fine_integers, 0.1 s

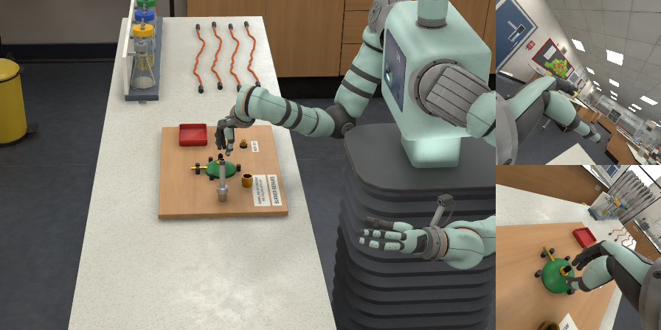R 456 -175 93, 9 3 -100, 36 -93 0, 23, tips 13 23 104, 20 58 105, 6 58 105. L 233 485 292, 92 -36 11, -32 -90 -30, 81, tips 13 10 103, 18 -89 104, 3 -89 105. Base. Camera 556 1698 1145, -7 -86 -51, -100 8 1
45582,-17505,9281,-30667,-5771,-1451,2259,1272,2259,10442,1988,5752,10525,569,5804,10486,23309,48542,29202,19428,-6927,23030,8060,1268,1025,10333,1784,-8897,10428,340,-8946,10526,0,0,0

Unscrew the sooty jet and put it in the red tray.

46666,-18434,9161,-30932,-5544,-216,1775,1272,2659,10342,1988,5452,10525,569,5504,10486,23314,48543,29176,19430,-6941,23031,8060,1267,1024,10334,1784,-8896,10429,340,-8945,10527,-3,-11,0
